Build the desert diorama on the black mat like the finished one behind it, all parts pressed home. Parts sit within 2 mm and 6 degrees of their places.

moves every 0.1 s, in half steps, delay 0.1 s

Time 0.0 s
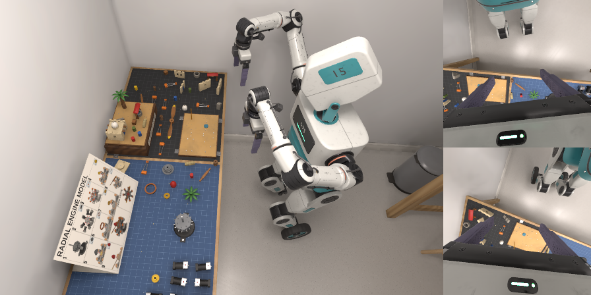C558 R531752512500600500520500402128e590704554 L539754419500600500520500402128e568704352

hold
L498500500
L492502501500502504500
L482508505501504508500
L470512506503508512500
L455514507503510518500e502498496
L443516508502514524500e504494496
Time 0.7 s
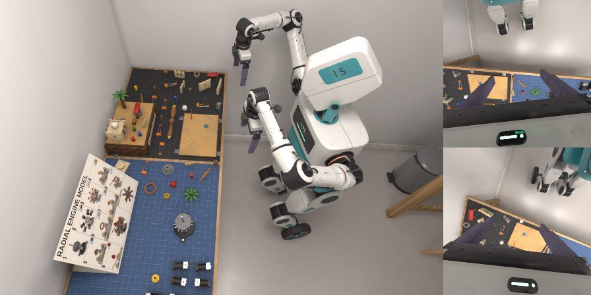C558 R531752512500600500520500402128e590704554 L534756420493600502516503401128e568705352

L433514511502520530500e504498494
L421512513502526534500e502500494
L413508514499530540500e503500492
L407504516495536546500e503500492
L404498519491542549500e503500490
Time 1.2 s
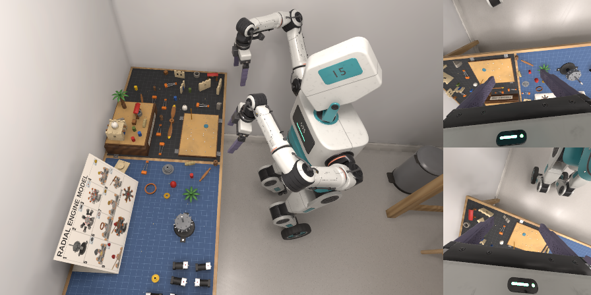C558 R531752512500600500520500402128e590704554 L516759423467594506495505400128e569705351

L406490524488550553500e503500488
L412482530482558557500e505502486
L423478539476564558500e505502488
L440474550472570560500e505500488
L462476559466576562500e503502486
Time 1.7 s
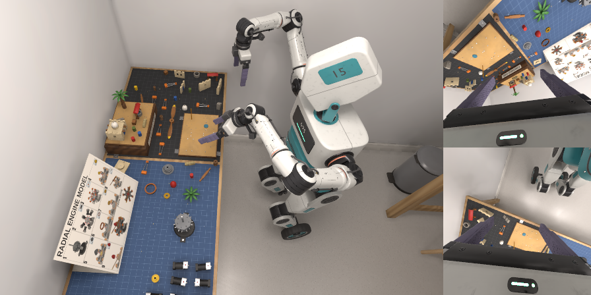C558 R531753512500600500520500402128e590704554 L492756431432571520452477416128e569705349

L489486567459582563500e503504484
L513492573455586565500e505502484
L518470561453584573500e510500479
L513444541448580583500e514498471
L519438521442578590500e518498465
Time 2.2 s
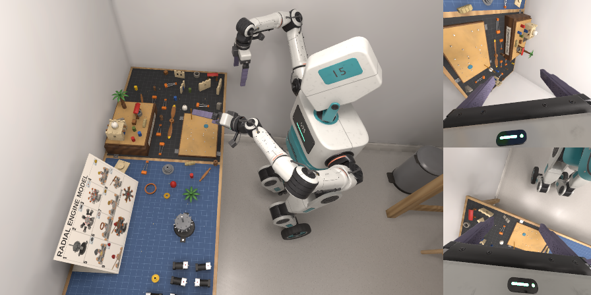C558 R531752513500600500520500402128e590704554 L489750448427540555443420483128e571705345

L530452508437576592500
L542478497433576592500
L551508482431574591500
L557536464430572587500
L556560444426572579500e524498472
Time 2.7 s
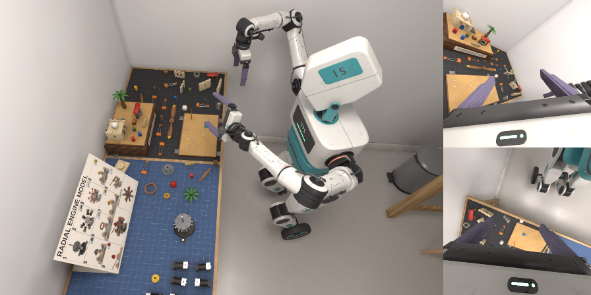C558 R531753513500600500520500402128e590704555 L498742449451529582535420549128e576704336

L551576423425572573500e526492476
L547588405427570565500e522496475
L540594387428570555500
L535594370429568547500
L530588360431564537500
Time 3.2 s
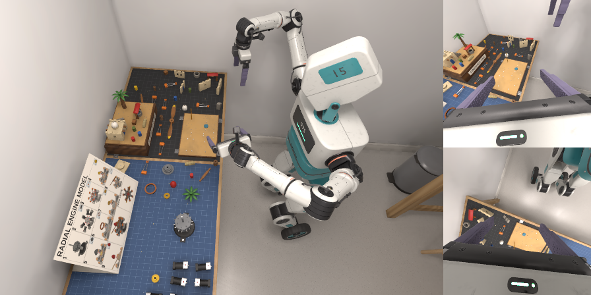C558 R531752512500600500520500402128e590704555 L512763426477562575595499530128e583704328

L528576354436560528500
L524564351440554520500
L522552353443550512500
L522540359447544506500
L519530371454538503500
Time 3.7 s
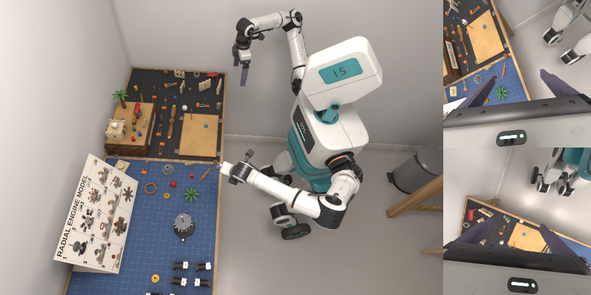C558 R531752512500600500520500402128e590704555 L519782387491592539592523467128e588705322

L518520385460532499500
L517512403466528496500
L516506421472522496500
L512502439480516497500
L509500459486510497500
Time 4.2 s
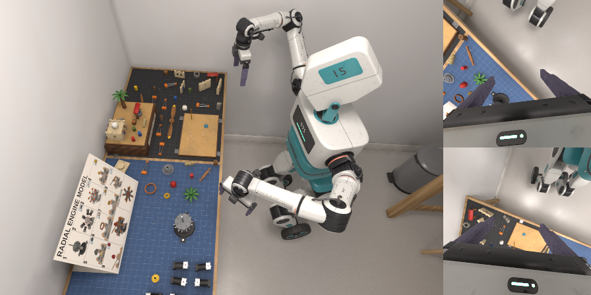C558 R531752512500600500520500402128e590704555 L524787357498600507577506437128e592705319

L504500476492504497500
L501500492496502498500
hold
hold
hold
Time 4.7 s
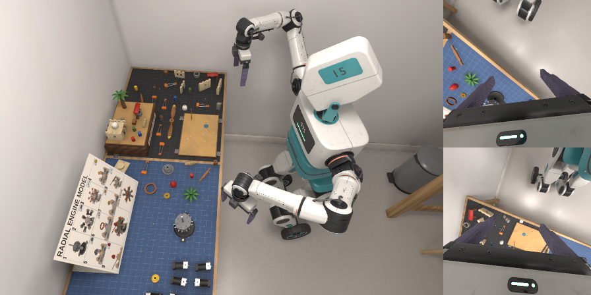C558 R531752512500600500520500402128e590704555 L526787351500600500574500432128e592705319

B504500499
B515500494
B529500488
B543499483
B553499480
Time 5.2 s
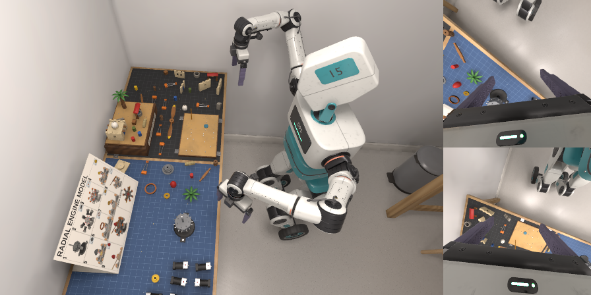C558 R527752513500600500518500402128e586704554 L519787352500600500572500431128e584705319

B558499478
B557499478
B551499480
B540499484
B526500489
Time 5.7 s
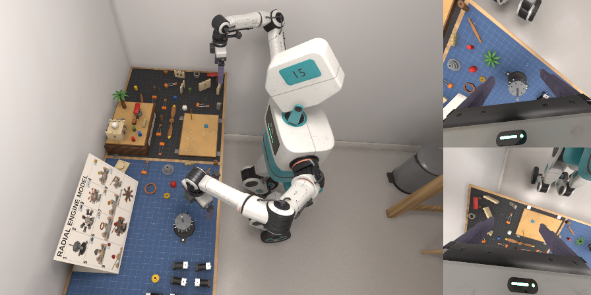C558 R503753516501600500511500401128e567704552 L483788356501600500567500426128e546705318

B511500495
hold
hold
hold
hold
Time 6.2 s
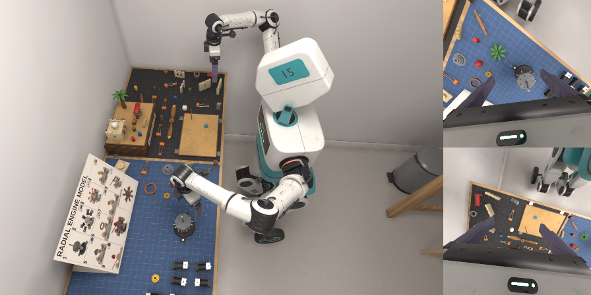C558 R499752517500600500509500400128e562704552 L475787358500600500565500424128e537705318

hold
hold
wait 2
R500500502498502500500
R502502504498504502500
R504504506496506502500
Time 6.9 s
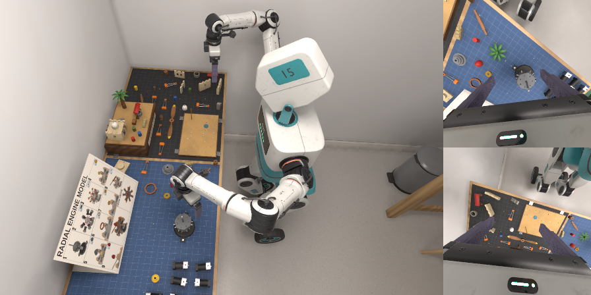C558 R499752518500600499508499400128e563705553 L475787358500600500565500424128e537705318

R504504506496506502500e512506505
R503506508494508502500
R503508508492510501500e517514509
R503510508490512503500e521518512
R506510506490512503500e519522513
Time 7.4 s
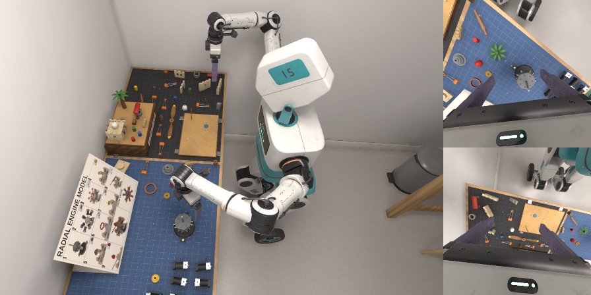C558 R500754519499600494501494400128e566708555 L475788358500600500565500424128e537705318

R506512504488514503500e517526513
R504516504486514501500e517528513
R502518500486514501500e515534515
R500518496484514503500e513538515
R499520492482512503500e513540515
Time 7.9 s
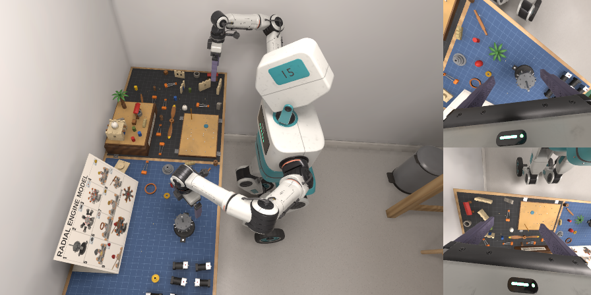C558 R501758520495598482489482402128e570716559 L475787358500600500565500424128e537705318

R499520488482512501500e507542515
R497520480480512501500e501546514
R494522474480510501500e497546512
R490520467480506499500e491548511
R489518461480504499500e483546509
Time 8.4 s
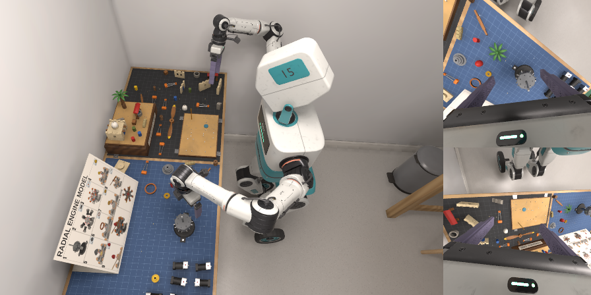C558 R500763516490593466478464409128e572728563 L475787358500600500565500424128e537705318

R489516453480504499500e479544507
R490516447482502497500e472546506
R490514443482498495500e462540503
R492512441484496493500e460530501
R496510438489494491500
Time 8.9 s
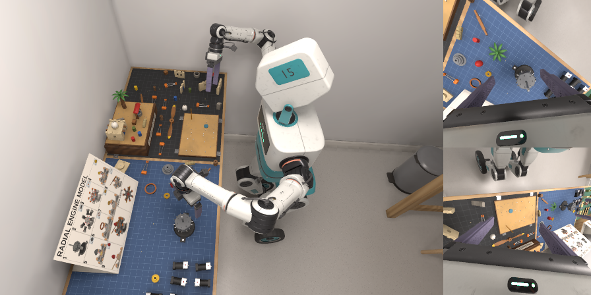C558 R497768503492586450475449417128e565740564 L475787358500600500565500424128e537705318

R498508436490492493500e450522495
R498506436494492494500e451510491 Le502498500
R500504436499492492500e451502487
R503502432501490492500e443492486 Le500498502
R506504438504490494500e449484482
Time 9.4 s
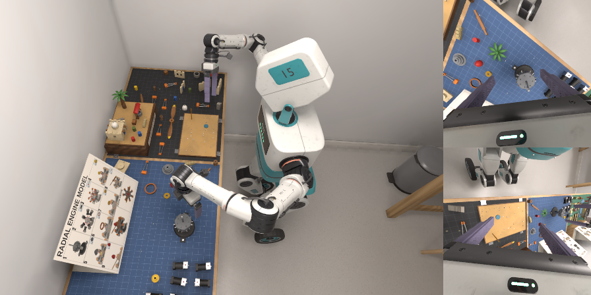C558 R497770484503583444477446419128e549744561 L475787358500600500565500424128e537704318

R508502448506492494500e455478483 Le500498502
R509502453510494495500e457468481 Le500506498
R511504461512494497500e461462479
R510506469514496497500e467460480
R510506477516498497500e473454480
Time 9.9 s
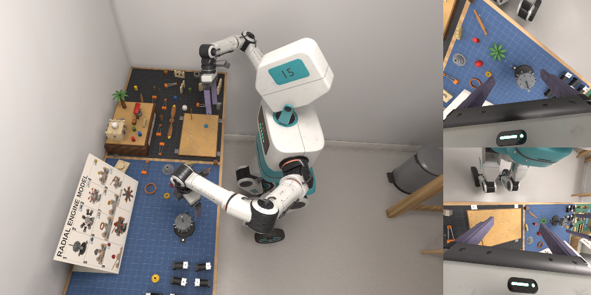C558 R499771472510587451480454414128e539737557 L475788358500600500565500424128e537705318

R509506483520500499500e477452480
R507506490520502499500e483448479
R504506498520504501500e491446479
R502506504520506501500e497446480
R501506508520508501500e499448480
